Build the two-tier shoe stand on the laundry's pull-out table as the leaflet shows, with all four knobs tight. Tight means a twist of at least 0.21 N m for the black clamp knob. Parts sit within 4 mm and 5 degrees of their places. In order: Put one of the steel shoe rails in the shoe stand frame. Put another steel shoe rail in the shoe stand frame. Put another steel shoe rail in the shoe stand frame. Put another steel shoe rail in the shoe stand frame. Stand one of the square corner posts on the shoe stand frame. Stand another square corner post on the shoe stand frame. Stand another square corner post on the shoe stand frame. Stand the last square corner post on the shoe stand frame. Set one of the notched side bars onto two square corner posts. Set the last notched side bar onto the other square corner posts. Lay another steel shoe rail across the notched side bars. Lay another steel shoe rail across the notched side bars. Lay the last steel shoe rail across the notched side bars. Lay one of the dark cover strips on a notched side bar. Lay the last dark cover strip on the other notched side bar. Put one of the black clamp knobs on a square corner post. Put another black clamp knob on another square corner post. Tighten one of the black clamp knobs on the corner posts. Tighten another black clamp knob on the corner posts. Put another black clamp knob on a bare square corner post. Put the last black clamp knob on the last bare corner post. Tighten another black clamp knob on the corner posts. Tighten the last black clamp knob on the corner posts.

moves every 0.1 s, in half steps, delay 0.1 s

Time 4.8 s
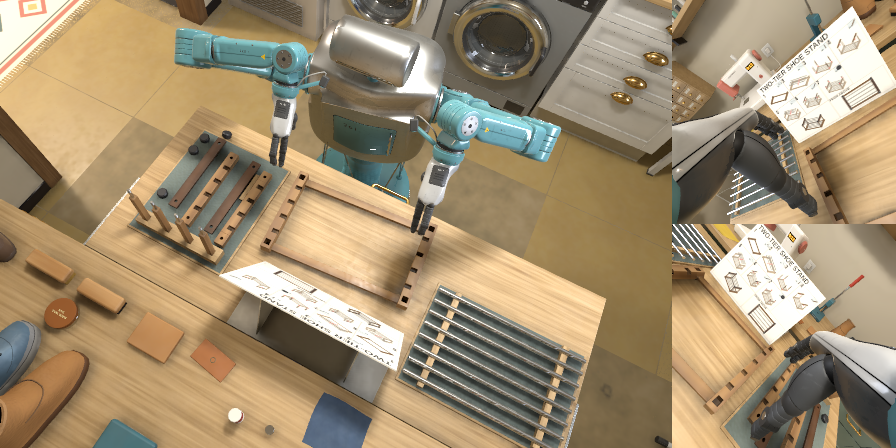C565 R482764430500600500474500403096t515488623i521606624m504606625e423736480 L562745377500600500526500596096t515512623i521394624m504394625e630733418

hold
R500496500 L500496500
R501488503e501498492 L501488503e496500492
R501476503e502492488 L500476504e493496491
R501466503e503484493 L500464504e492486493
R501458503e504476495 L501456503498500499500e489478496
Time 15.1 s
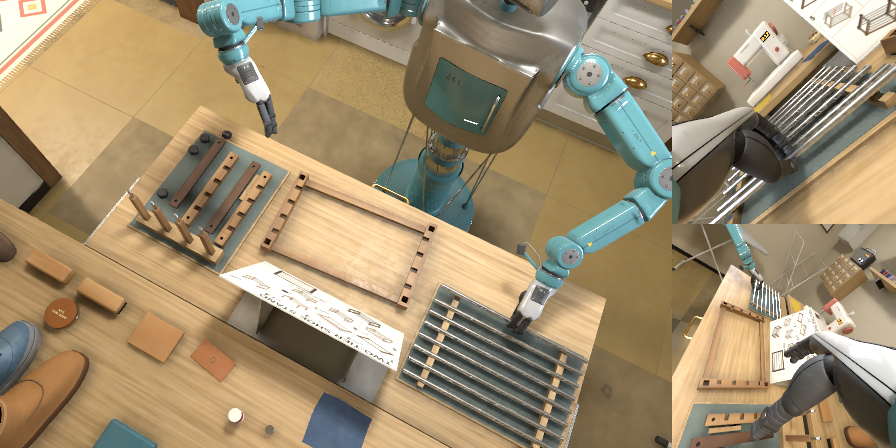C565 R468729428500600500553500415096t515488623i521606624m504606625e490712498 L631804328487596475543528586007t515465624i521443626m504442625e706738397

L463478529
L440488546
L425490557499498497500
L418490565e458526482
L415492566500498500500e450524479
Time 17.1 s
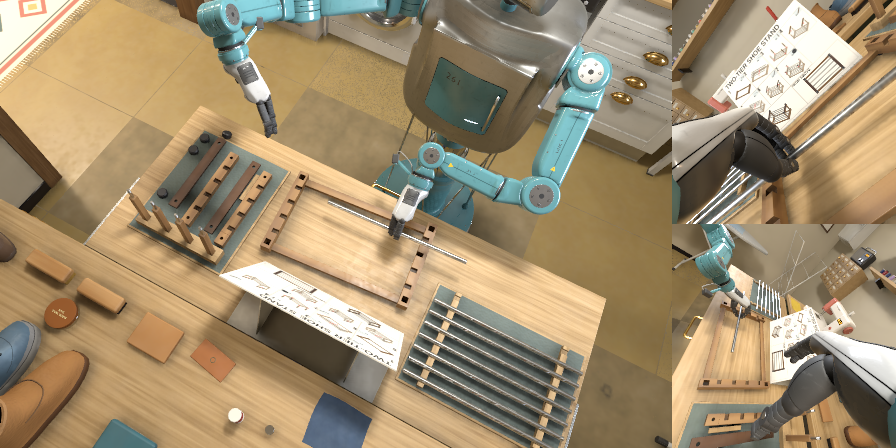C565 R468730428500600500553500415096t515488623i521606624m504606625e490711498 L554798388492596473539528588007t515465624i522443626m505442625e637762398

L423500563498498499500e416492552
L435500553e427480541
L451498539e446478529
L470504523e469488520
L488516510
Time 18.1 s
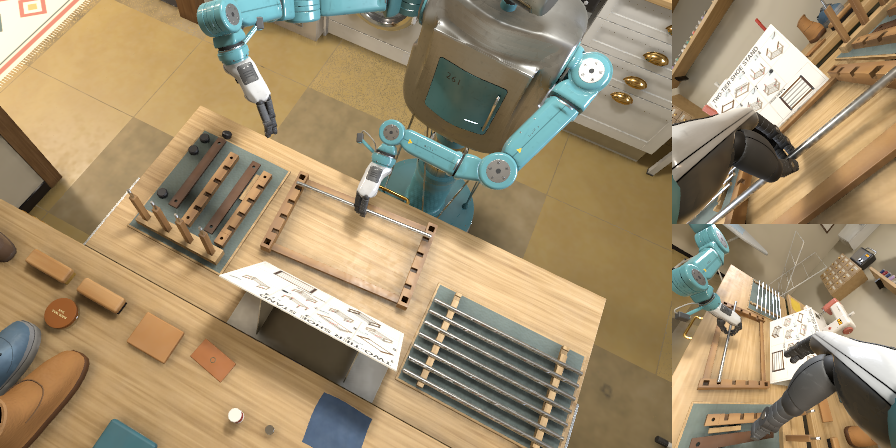C565 R468730428500600500553500415096t515488623i521606624m504606625e490711498 L534801404493596472538528588007t515465624i522443626m505442625e615759411

hold
hold
L500504500500498500500
L503510499501494498500
L503520499
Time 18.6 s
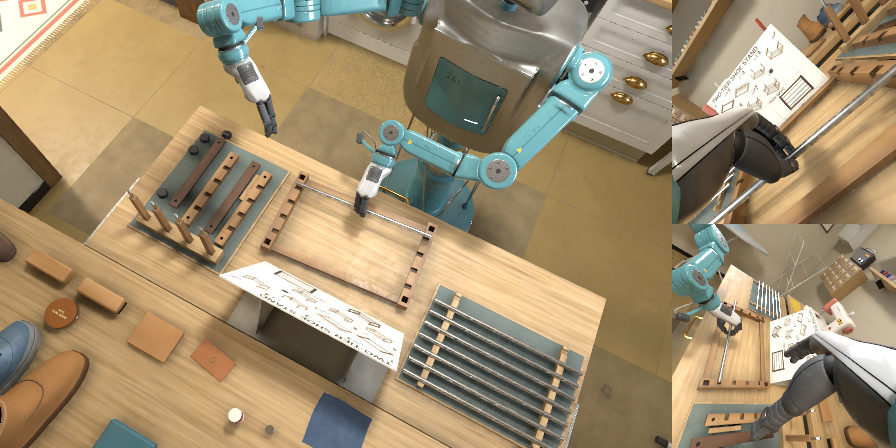C565 R468730428500600500553500415096t515488623i521606624m504606625e490711498 L534801404494596472537528588007t516465624i522443626m505442625e615760412

L500522500
L495516502
L494506504
L495502502
hold
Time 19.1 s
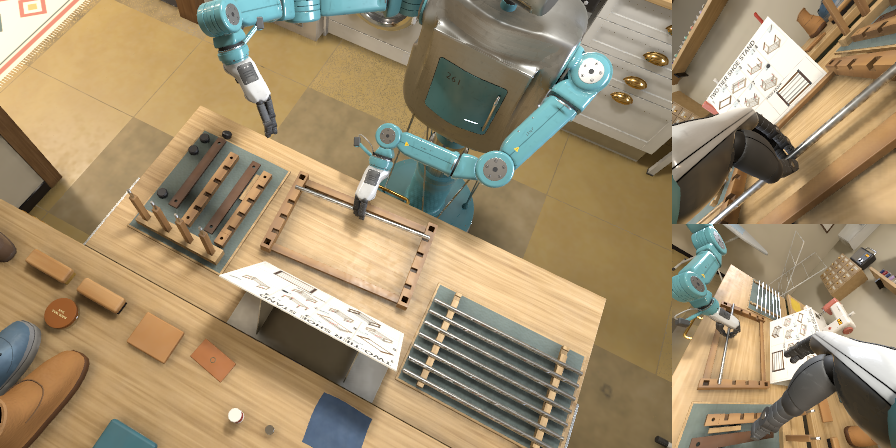C565 R468730428500600500553500415096t515488623i521606624m504606625e490711498 L534805405495596472536527589007t516465624i522443626m505442625e614761414

hold
hold
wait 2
L499506502499500502500
L499512502499500504500
L502516501499500504500
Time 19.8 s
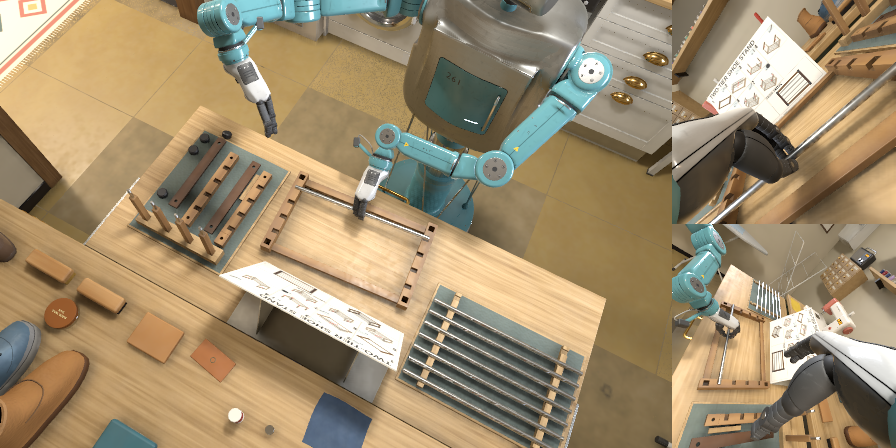C565 R468730428500600500553500415096t515488623i521606624m504606625e490711498 L534806405494596472536528589007t515465624i522443626m505442625e614761414

L503514499500500504500t502491497i499507497m500503498
L501510498t501497499i500502499m500501499
Lt500501500i500499500m500499500
Li500498500m500499500
Lt500501500i500498500m500498500
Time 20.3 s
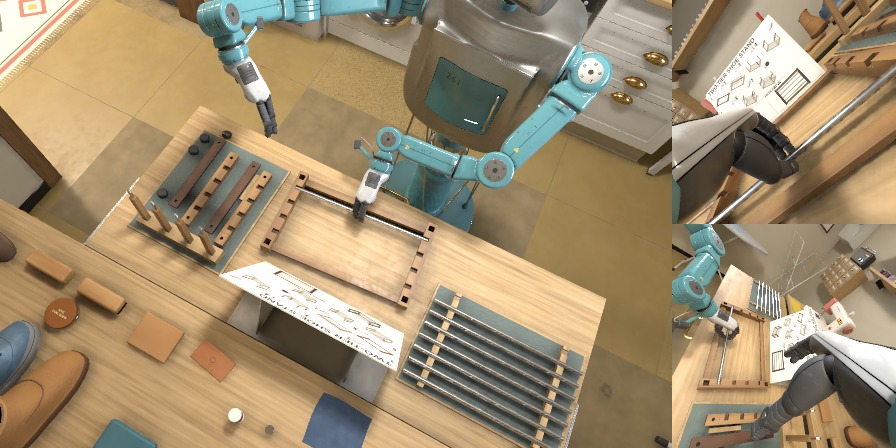C565 R468730428500600500553500415096t515488623i521606624m504606625e490711498 L534809404492596472535529589010t515467624i522442626m505441625e615763414

Lt500502500i500498500m500497500
Lt500504500i500494500m500495500
Lt500504500
Lt500502500
Li499499500
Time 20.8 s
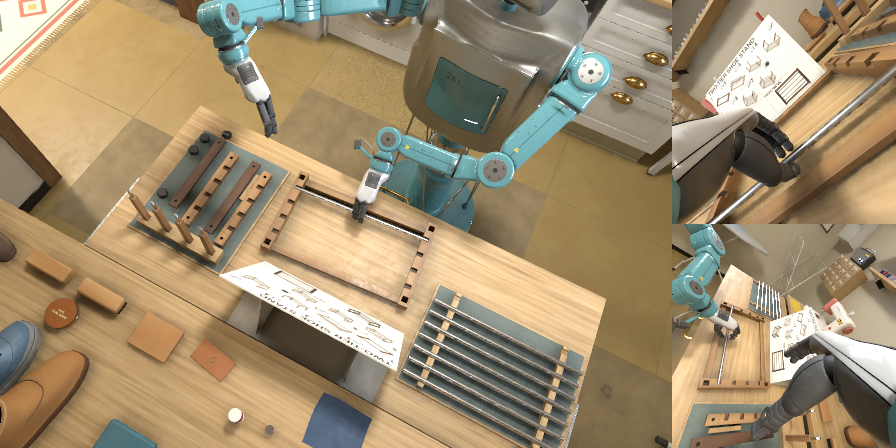C565 R468730428500600500553500415096t515488623i521606624m504606625e490711498 L534808404492596472535529589020t515471624i522436626m505436625e615763414

hold
L500486500
L500466500
L515458489e511484472
L537466469e535488453
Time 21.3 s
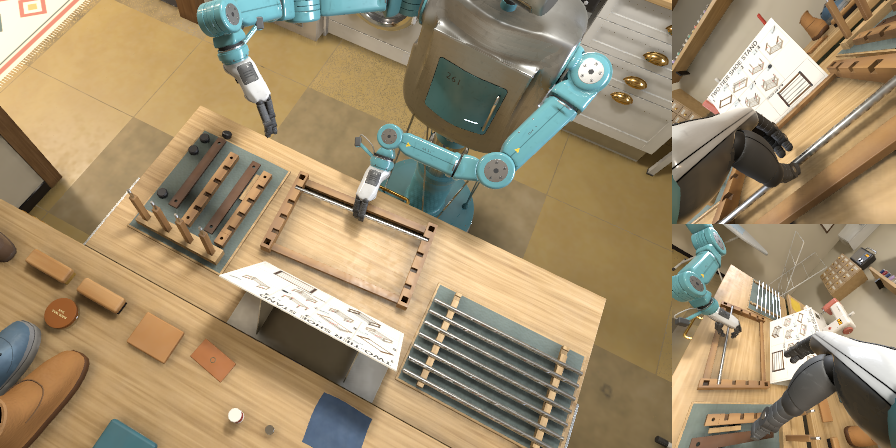C565 R468730428500600500553500415096t515488623i521606624m504606625e490711498 L534804404492596473535529589020t515471624i521435625m505436625e615762414

L558470449500502500500e559492441
L571468437e575490436
L577466431502502501500e584486436
L580470430e588484441
L581478428500502500500e592484449
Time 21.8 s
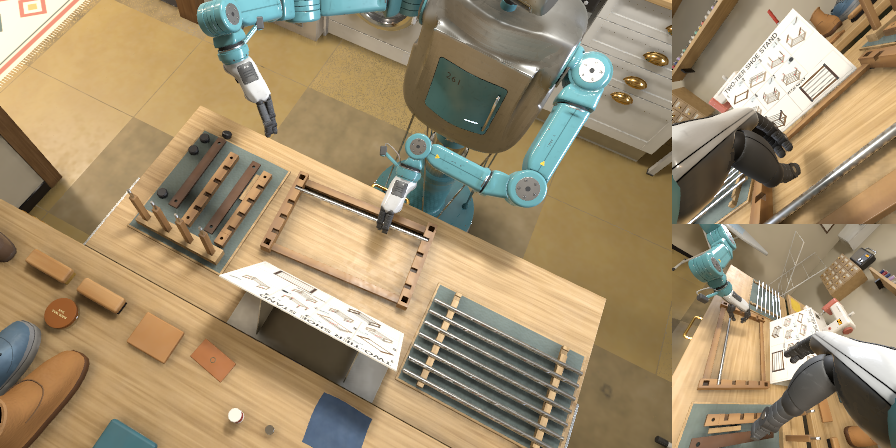C565 R468730428500600500553500415096t515488623i521606624m504606625e490711498 L551795390490596473537528589020t515471624i521435625m505436625e630759399

L582486428500502500500e597484458
L582496428500502500500e600484467
L582504428500502500500e602482474
L582508428500504500500
L582508428
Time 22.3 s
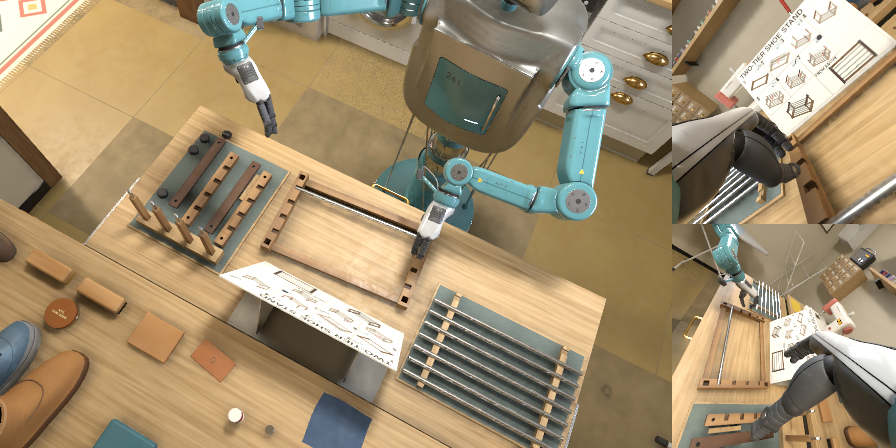C565 R468730428500600500553500415096t515488623i521606624m504606625e490711498 L572794371489596473539529588020t515471624i521435625m505436625e656754388

L583508427502502501500
L583510427502502501500e592470500
L585510427500502500500e586466505
L582508428500502500500
L582510428
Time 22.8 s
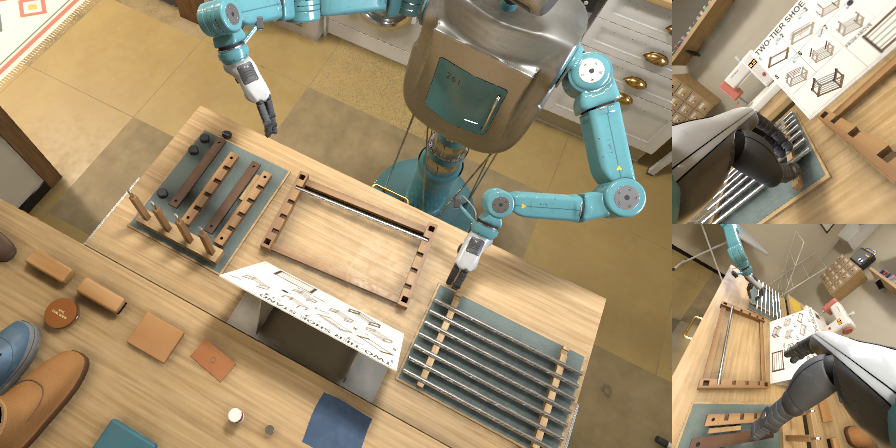C565 R468729428500600500553500415096t515488623i521606624m504606625e490711498 L594796352489596474541528587020t515471624i521435625m505436625e681748387

L582508428500502500500
L585508427500504500500
L583508427
L580508430500502500500e540472513
L577508433502502501500e531472509
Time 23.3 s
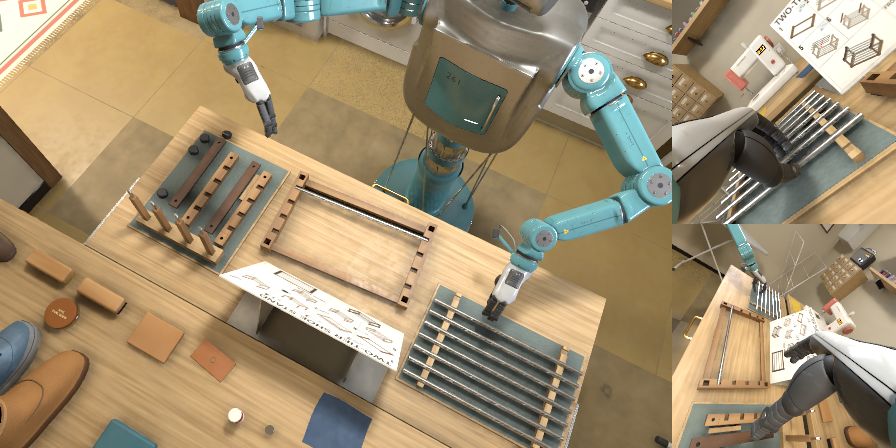C565 R468730428500600500553500415096t515488623i521606624m504606625e490711498 L616798333488596475543528586020t515471624i521435625m505436625e697741392

L566506444
L550506459499502502500
L528510476
L512518492
L500520500
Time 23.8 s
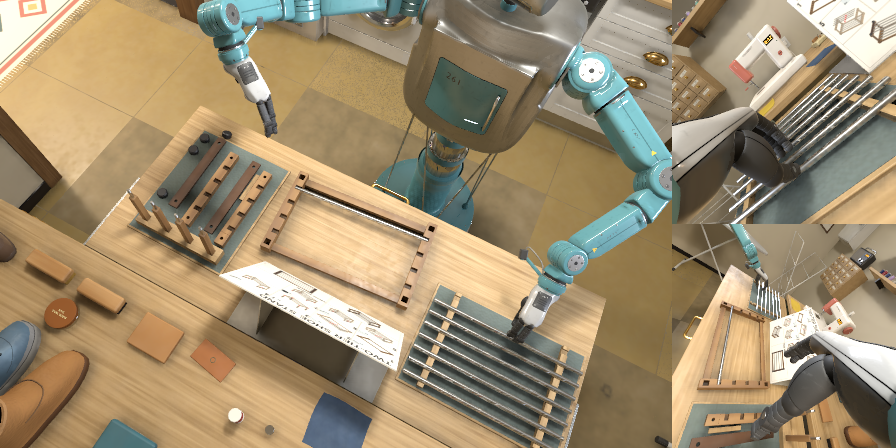C565 R468730428500600500553500415096t515488623i521606624m504606625e490711498 L629800322487596476544528585020t515471624i521435625m505436625e703737394

hold
hold
L500500500
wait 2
L500502500
L497516497501500498500
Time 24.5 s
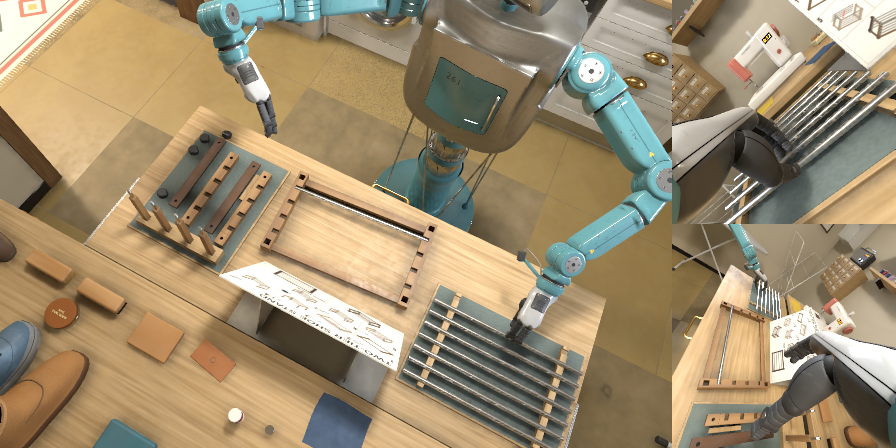C565 R468730428500600500553500415096t515488623i521606624m504606625e490711498 L629803322487596475544528585020t515471624i521435625m505436625e702738394

L495530492
L495536492501500498500
L496530492t500498500i500503500m500502500
L498518495t500496500i500505500m500505500
L499506497t500496500i500506500
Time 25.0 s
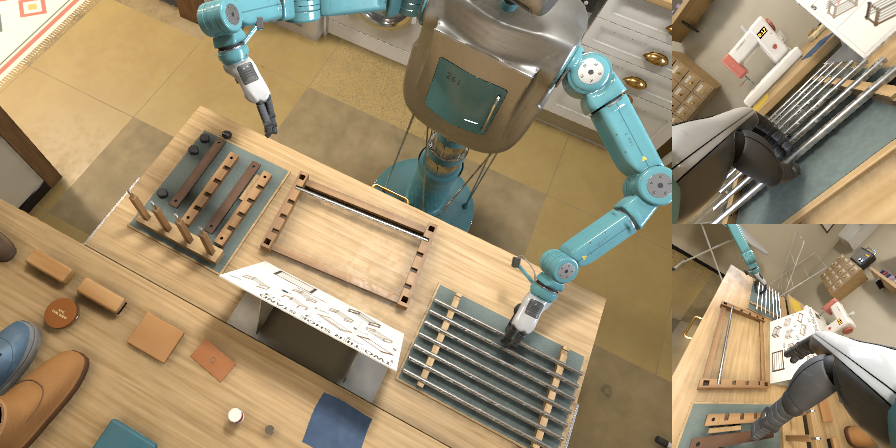C565 R468730428500600500553500415096t515488623i521606624m504606625e490711498 L628810320488596476544527586016t515469624i521438626m505438625e698742393

Lt500496500i500506500m500505500
Lt500496500i500506500m500505500
Li500501499m500505500
Lt500498499i500504498m500501499
Lt500493497i500506497m500501498
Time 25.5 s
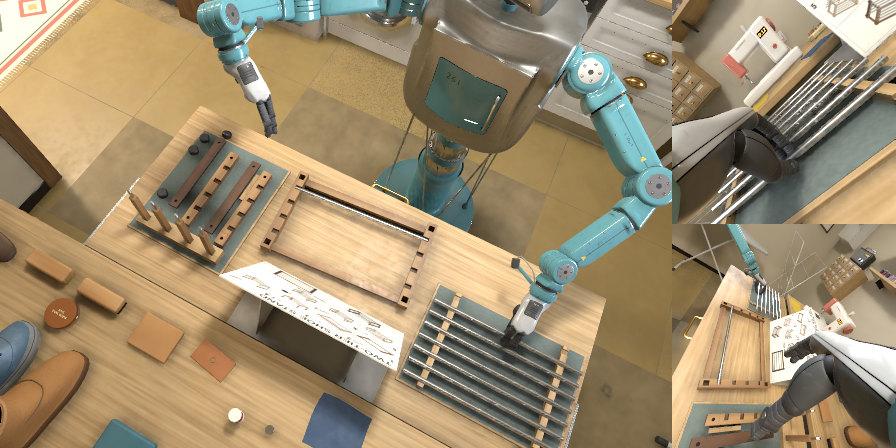C565 R468730428500600500553500415096t515488623i521606624m504606625e490711498 L628810320488596476544527586009t515466624i521442625m505442626e698742393

L500492500t501488496i499509497m500503498
L500472500i499509497m500504498
L502458501
L502456501
L486466510
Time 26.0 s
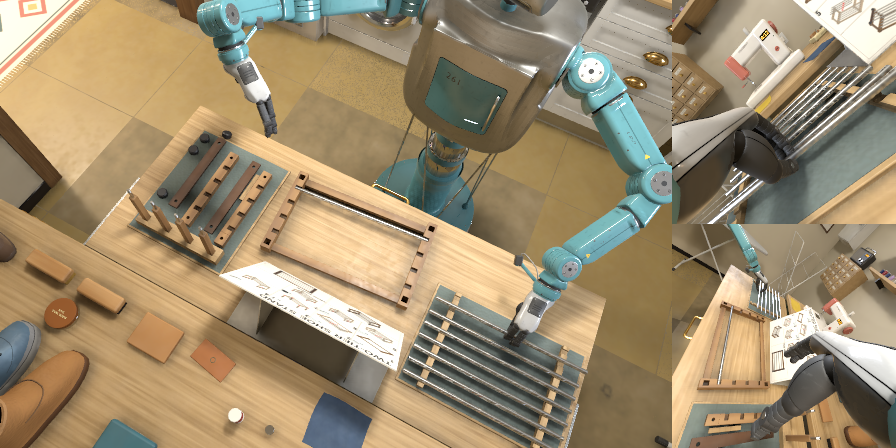C565 R468729428500600500553500415096t515488623i521606624m504606625e490711498 L628803320488596476544527586008t515465624i521443625m504442625e700739393

L462478526500498500500
L441486544
L426490555499498497500e471512487
L417490561e460514483
L412490563e453518482
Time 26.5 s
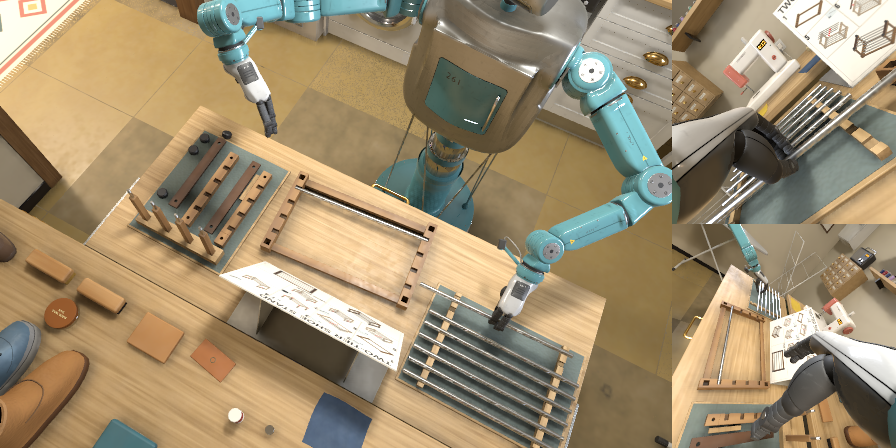C565 R468730428500600500553500415096t515488623i521606624m504606625e490712498 L612799331489596475543527586008t515465624i521443625m504442625e695741390

L414492564500498500500e446524484
L414494564e439526486
L415496562499498497500e432526487
L414498564e424526491
L414500564e421526494
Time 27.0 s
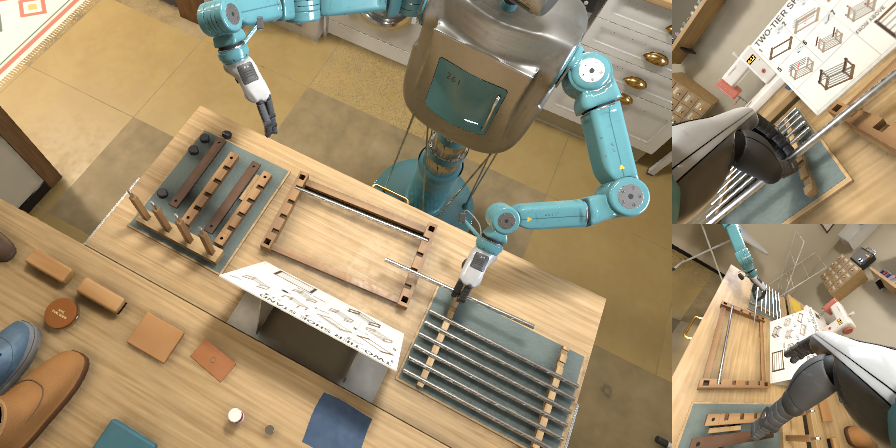C565 R468729428500600500553500415096t515488623i521606624m504606625e490711498 L590797348491596474542527587007t515465624i521443625m504442625e678747387

L416500564500498500500e417526499
L417500563e411524503
L417500563501498498500e409522509
L414500564499498497500e405520513
L414500564e405516520
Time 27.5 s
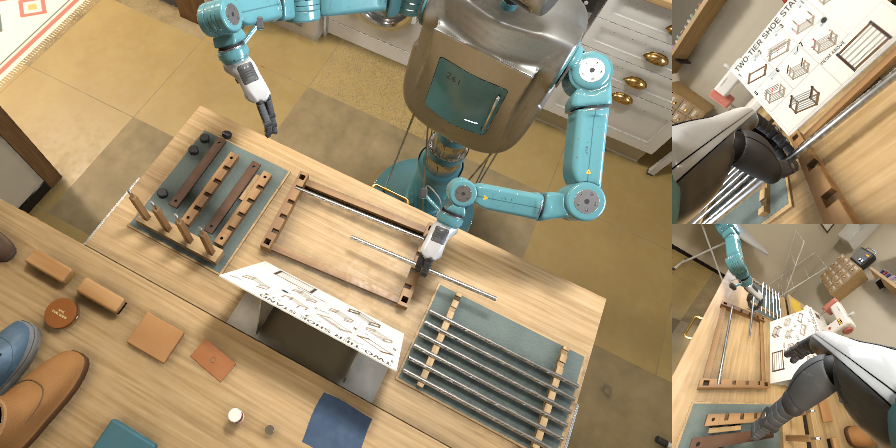C565 R468730428500600500553500415096t515488623i521606624m504606625e490711498 L568797365492596474541527587007t515465624i521443625m504442625e655754388

L416500564500498500500e405512524
L417498563500498500500e405508531
L415498562498498499500e406506539
L414498564e406502546
L418500563e411500550
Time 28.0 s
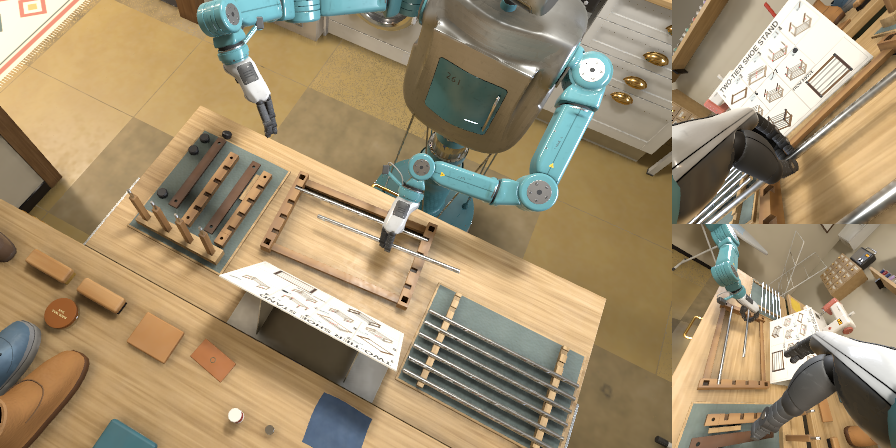C565 R468729428500600500553500415096t515488623i521606624m504606625e490711498 L548797379493596473539527588007t515465624i521443625m504442625e635755395

L422500558500498500500e416494552
L434500550e428480543
L451500539500500500500e445476533
L470504523e468488522
L488514508500500500500
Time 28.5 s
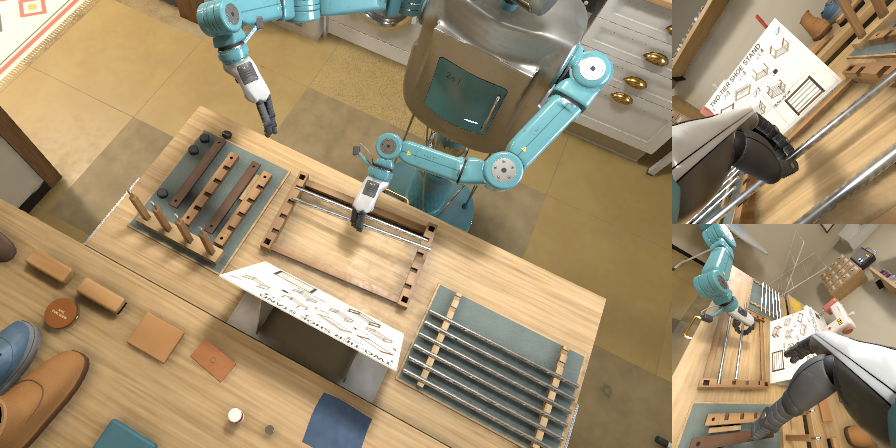C565 R468729428500600500553500415096t515488623i521606624m504606625e490711498 L530798393494596473539527588007t515465624i521443625m504442625e614752408

L497518501
L500512500
L500504500
hold
hold
L501506496501500503500
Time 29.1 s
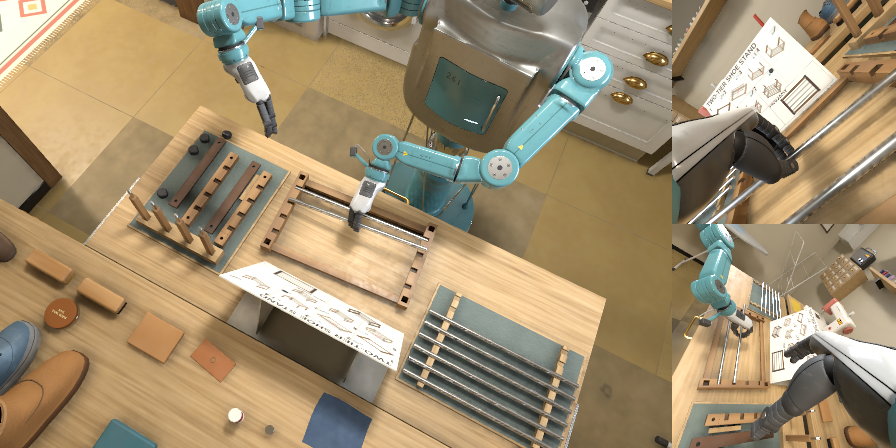C565 R468730428500600500553500415096t515488623i521606624m504606625e490711498 L530800393494596473539527588007t515465624i521443625m504442625e613753409

L504512495502500505500
L503520497502500505500
L500524500
L495518502
L492506504
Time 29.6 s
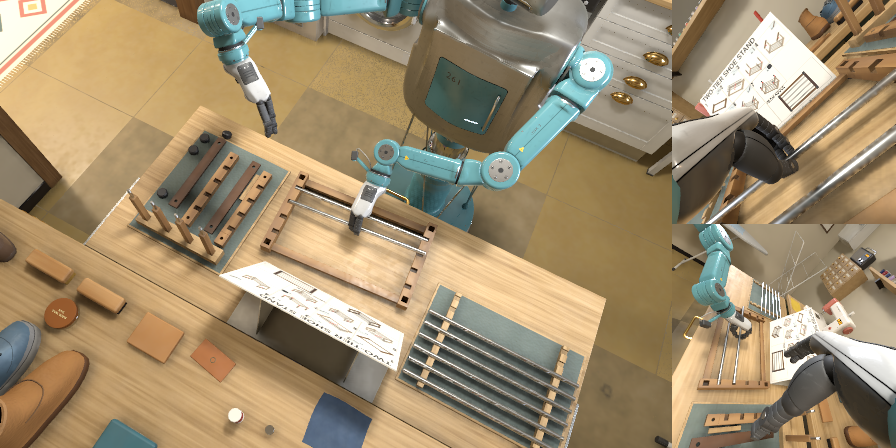C565 R468730428500600500553500415096t515488623i521606624m504606625e490711498 L530805393491596474538527589007t515465624i521443625m504442625e614756409

hold
hold
L500500500
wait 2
L500504500501500503500
L500510500502500505500
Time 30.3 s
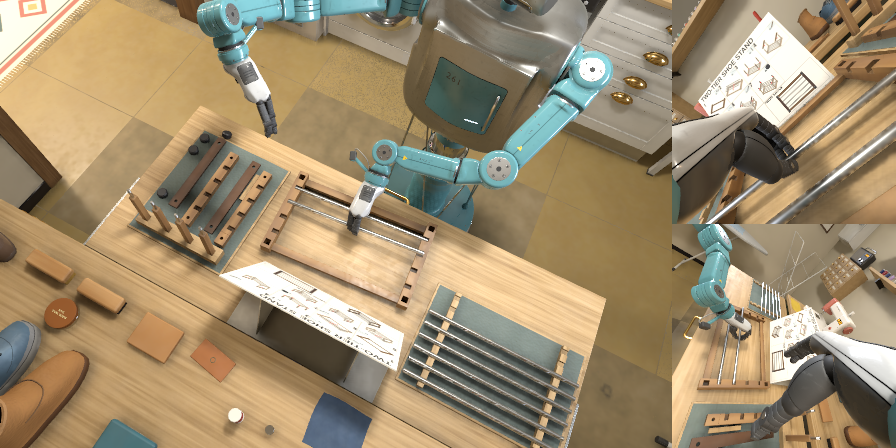C565 R468730428500600500553500415096t515488623i521606624m504606625e490711498 L529805393491596474538527589007t515465624i521443625m504442625e614756410

L502516501502500507500
L503516499502500505500t501491497i500506498m500503499
L503510499t500497499i500502499m500501499
Lt500501500i500499500m500499500
L500500500499500502500t500501500i500499500m500498500
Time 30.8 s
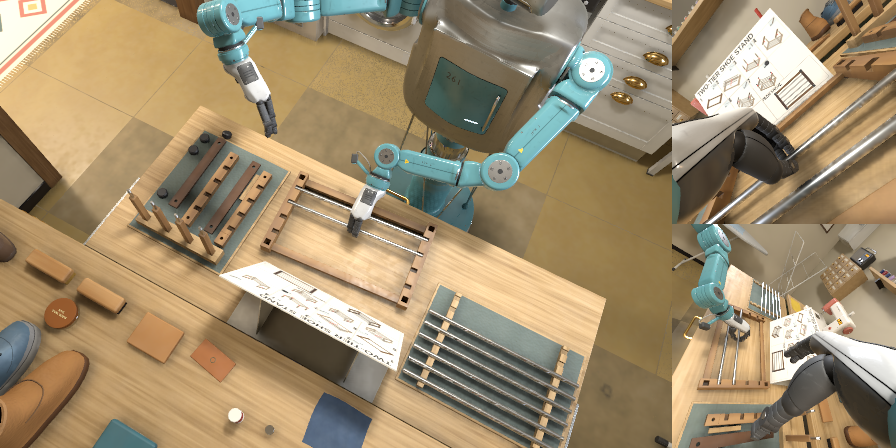C565 R468730428500600500553500415096t515488623i521606624m504606625e490711498 L530808393488596476537527589009t515466624i521443625m504442625e616758410

Lt500502500i500498500m500498500
Lt500502500i500498500m500497500
Lt500503500i500497500m500497500
Lt500502500i500496500m500497500
Li500496500
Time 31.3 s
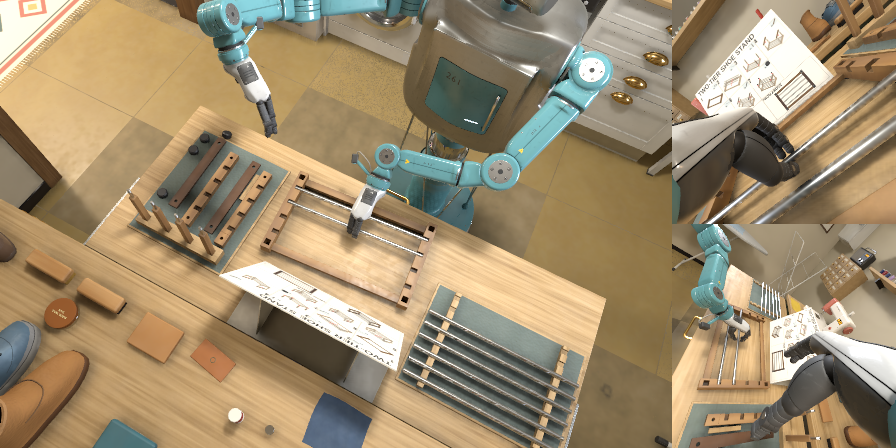C565 R468730428500600500553500415096t515488623i521606624m504606625e490711498 L530808393487596476536528589016t515469624i521439625m504438625e616758410

Lm500498500
hold
L500484500
L500464500
L500456500e497478484
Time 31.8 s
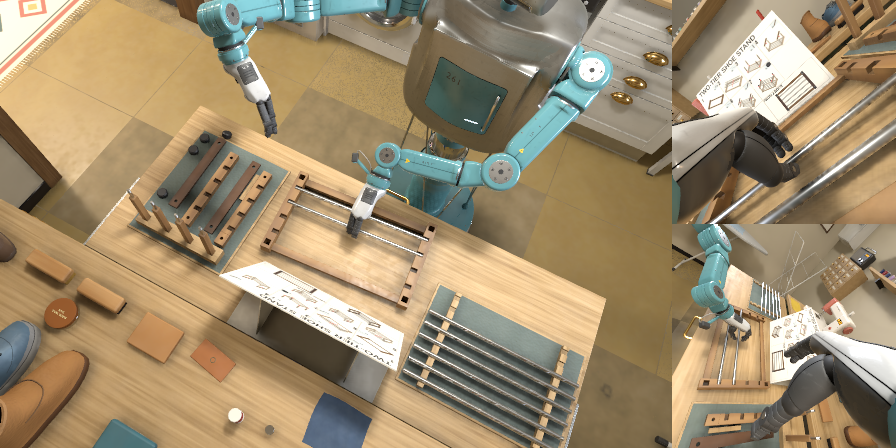C565 R468730428500600500553500415096t515488623i521606624m504606625e490711498 L529805393487596476536528589019t515470624i521436625m504436625e616757409

L500462500
L500468500
L500472500
L501480498
L500492500
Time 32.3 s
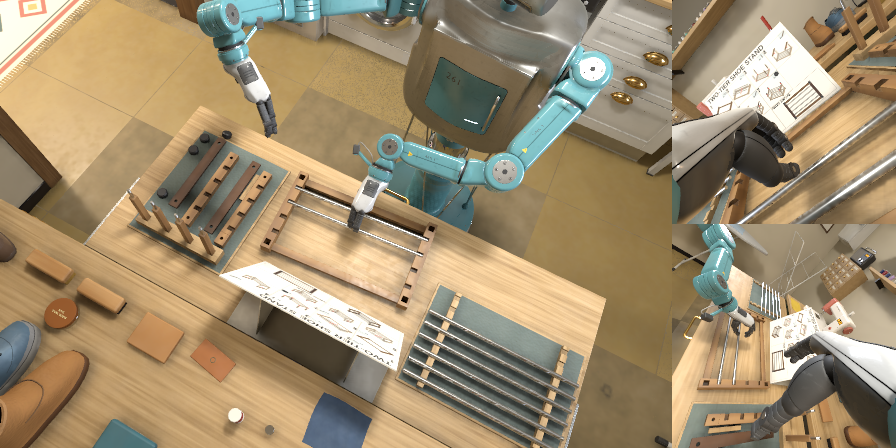C565 R468730428500600500553500415096t515488623i521606624m504606625e490711498 L530797393487596475536528589019t515470624i521436625m504436625e616753406

hold
hold
hold
B502500500
B512501500
B527503499
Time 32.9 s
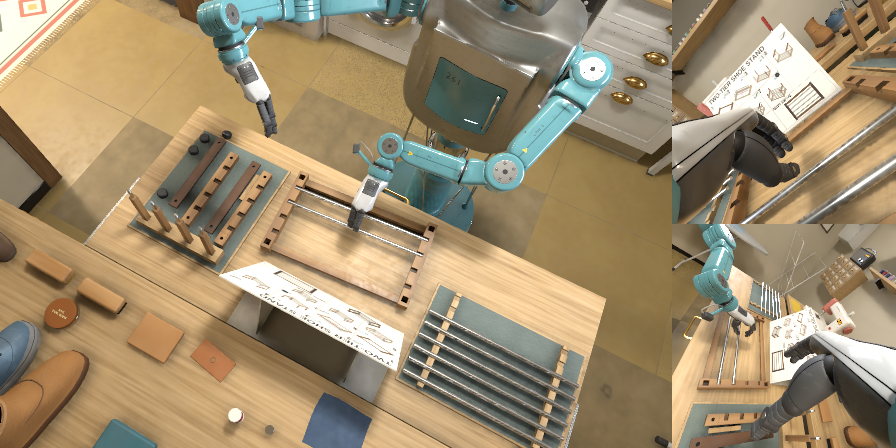C565 R468729427500600499553500415096t515488623i521606624m504606625e490711498 L529796392487596475536528589019t515470624i521436625m504436625e615753406

B536504499
B533504499
B520502499
hold
hold
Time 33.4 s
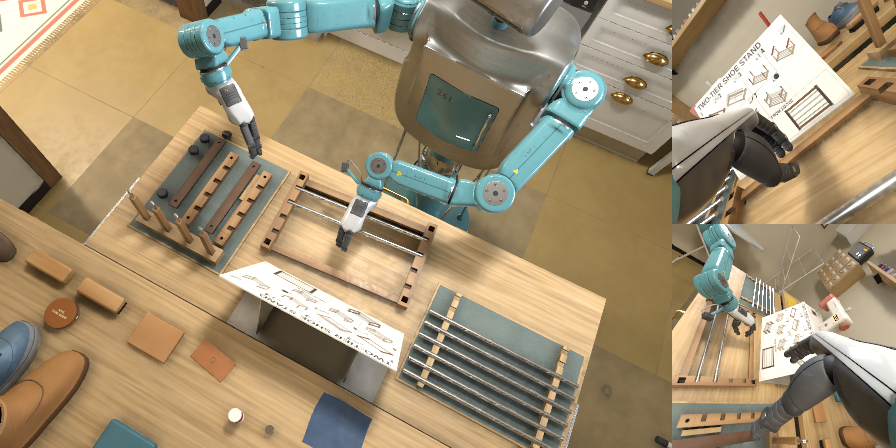C565 R461730414500600500553500415096t515488623i521606624m504606625e483711485 L522797379487596476537527589019t515470624i521436625m504436625e608753392

hold
hold
hold
hold
L504500500
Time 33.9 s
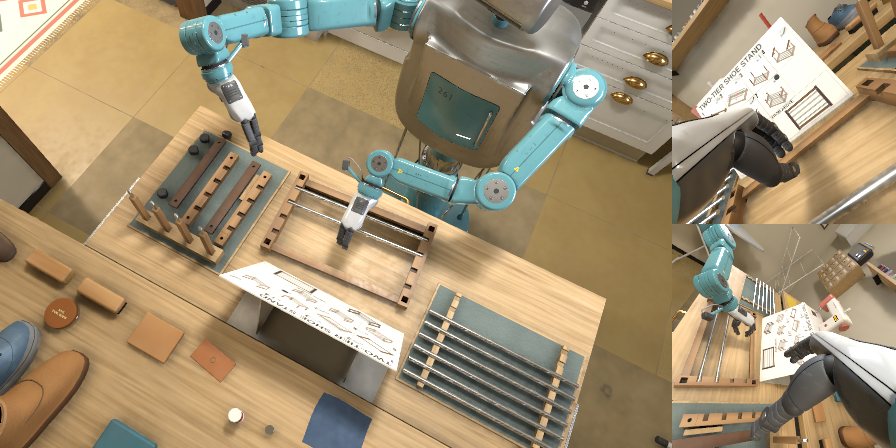C565 R461730415500600500553500415096t515488623i521606624m504606625e483711485 L522797380487596476537528589019t515470624i521436625m504436625e609753393

L520500486
L543502471
L567502457500502500500
L582502447e582502446
L588502441e591496447
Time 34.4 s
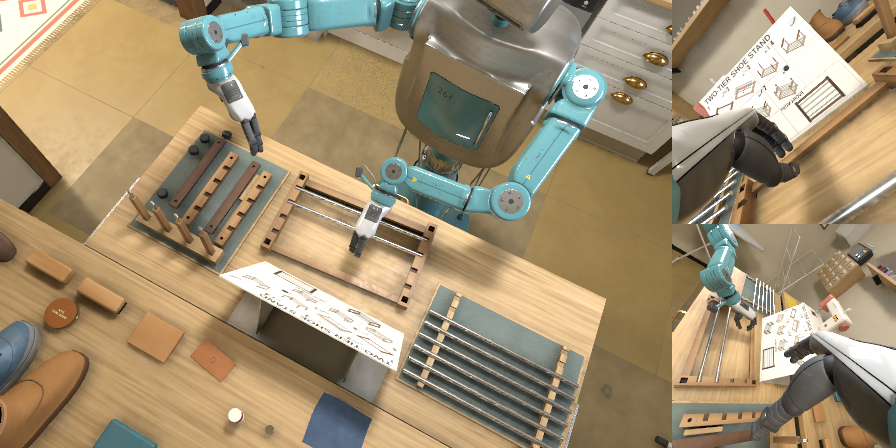C565 R461730415500600500553500415096t515488623i521606624m504606625e483711485 L535797372486596476537528588019t515470624i521436625m504436625e621754384

L591504440499502497500e594494454
L591504440e598492462
L591502440501502498500e597490468
L590502442e600486473
L592504443500502500500e599484482
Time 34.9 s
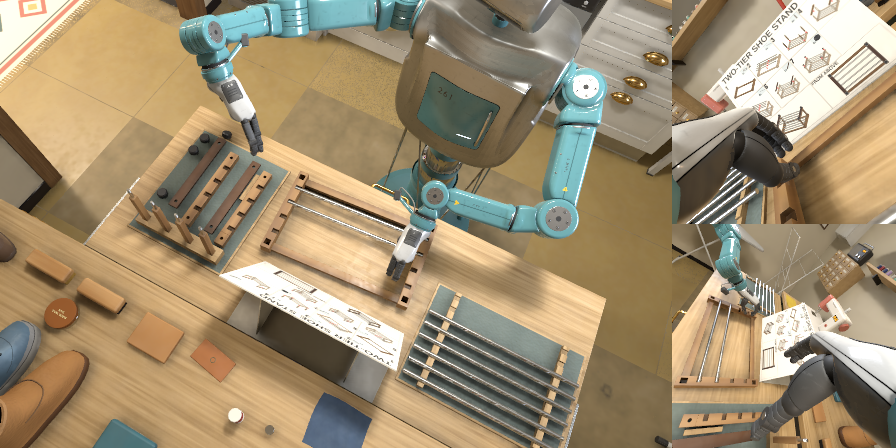C565 R461730415500600500553500415096t515488623i521606624m504606625e483711485 L557797358487596476539528588019t515470624i521436625m504436625e642753375

L593504441e599480488
L591504440501502498500e594478495
L590504442501502498500e592474500
L590502442e590472506
L593502441498502499500e586472511
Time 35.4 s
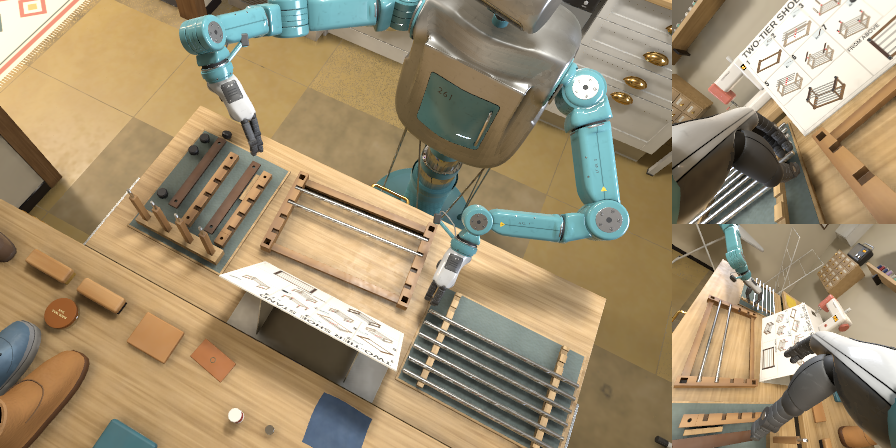C565 R461729415500600500553500415096t515488623i521606624m504606625e483711485 L581798342487596476541528587019t515470624i521436625m504436625e667747373

L591502440e580470515
L591504440501502498500
L591502440
L590502442500502500500
L590502442498502499500
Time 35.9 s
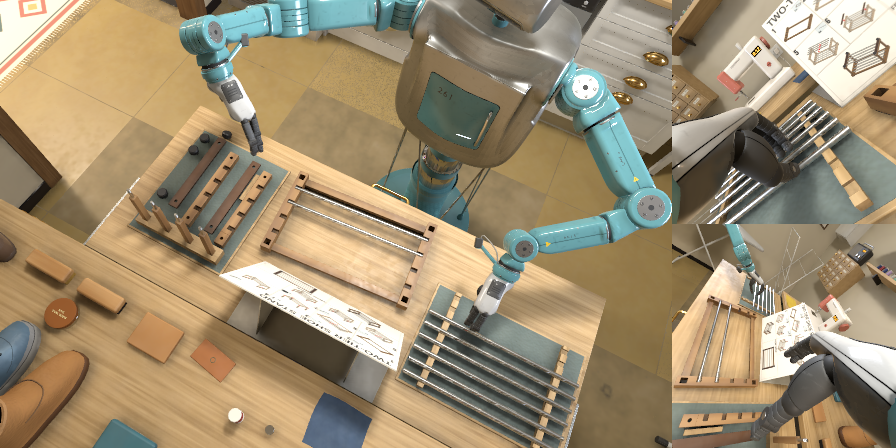C565 R461730415500600500553500415096t515488623i521606624m504606625e483711485 L604799327487596476543527586019t515470624i521436625m504436625e688740377

L584502446
L576502452
L556502465
L536504477500502500500
L518512487
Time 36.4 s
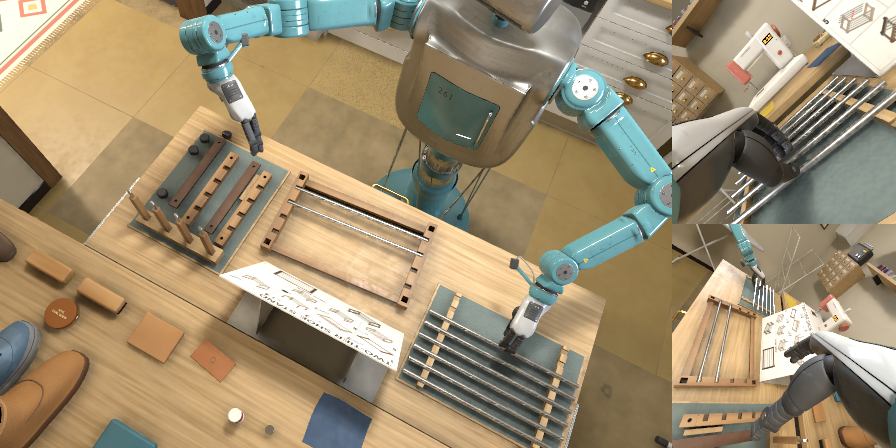C565 R461730415500600500553500415096t515488623i521606624m504606625e483711485 L624800315487596475544528585019t515470624i521436625m504436625e699734382

L506520496
L500516500
hold
hold
hold
L496516499
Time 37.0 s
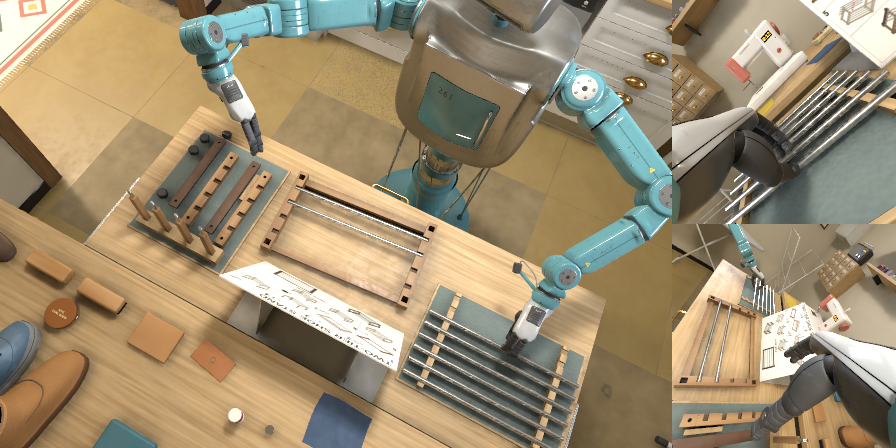C565 R461730415500600500553500415096t515488623i521606624m504606625e483711485 L625802314487596475544528585019t515470624i521436625m504436625e699735382

L493532495500498500500e481510489
L494538493e480514490
L495530492t500498500i500503500m500502500
L498520495t500496500i500505500m500504500
L499506497i500505500m500504500
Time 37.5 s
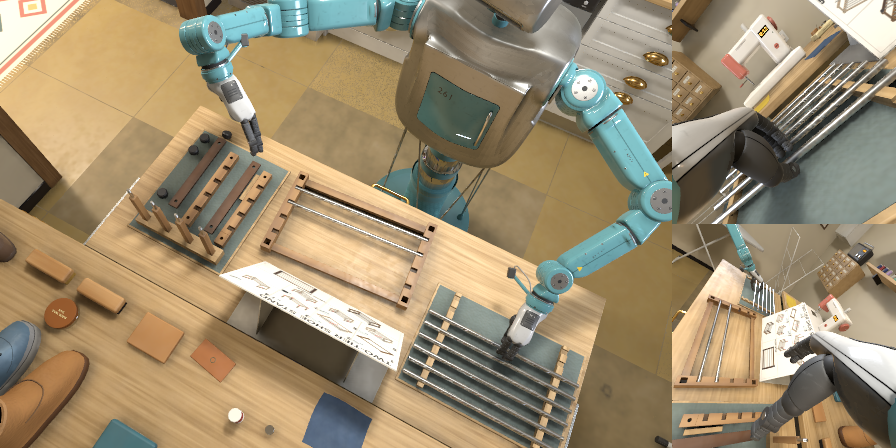C565 R461729415500600500553500415096t515488623i521606624m504606625e483711485 L623810313487596475543528586017t515469624i521437625m504437625e695739381

Lt500497500i500505500m500504500
Lt500497500i500505500m500504500
Lt500499500i500502500m500504500
Lt500501500i500502499m500499500
Lt501495498i500505498m500500499
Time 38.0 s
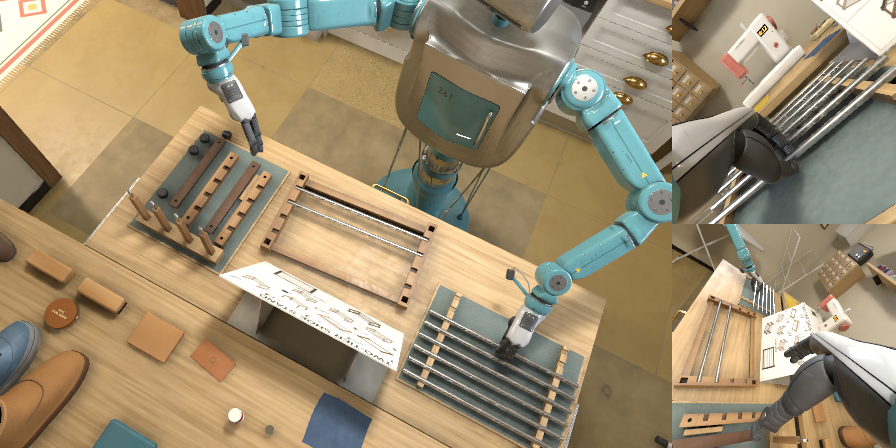C565 R461730415500600500553500415096t515488623i521606624m504606625e483711485 L623810312487596475543528586010t515467624i521442626m504441625e695739381

Lt501490497i500508497m500502498
Lt501487496i499509497m500504498
L501500503i499509497
hold
Li499510497
hold
Lt501490497
hold
L502490501
L502472501
